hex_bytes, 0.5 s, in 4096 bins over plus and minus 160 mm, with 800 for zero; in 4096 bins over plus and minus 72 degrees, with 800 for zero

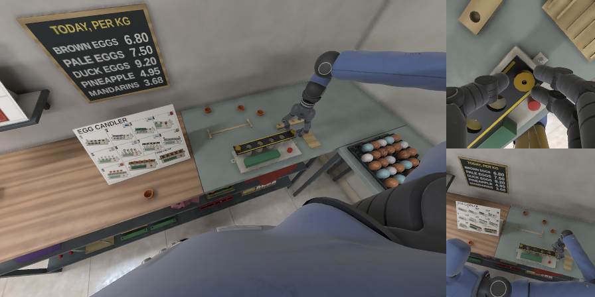R 375 692 578, 0 100 0, 85 0 -52, 30, tips 0 -27 176, 15 26 178, -15 25 178. Base. Head -14 56. Camera 790, 0 83 55, 100 0 0

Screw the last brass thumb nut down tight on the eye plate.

7DC8198027F9800265DB380082D8018007D68018007D5801800800800800800
